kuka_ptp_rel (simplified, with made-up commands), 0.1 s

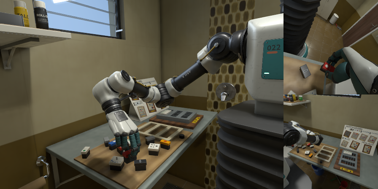R joints 11 52 112 93 -97 -60, 374 -311 111, -2 3 -100, 4 100 3, 18, tips 15 30 124, 24 63 125, 6 63 125, -9 41 58, -21 40 53. Torso joints 365. Base. Camera 656 113 393, -62 -77 -18, -77 63 -4

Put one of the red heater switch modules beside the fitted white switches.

PTP_REL {A1 -0.34, A2 1.06, A3 -0.50, A4 -1.60, A5 1.95, A6 4.87}
GRIP(3.0)
SET_ring({ring_x -0.9, ring_y 0.7, ring_z -1.7})
